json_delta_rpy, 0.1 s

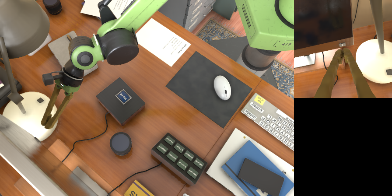R 358 -947 173, 53 -59 -61, -75 -66 -1, 0. Camera 647 -685 987, -37 6 -93, 15 99 1

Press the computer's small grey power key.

{"arm": {"position": {"x": 4.5, "y": -4.8, "z": -6.4}}}
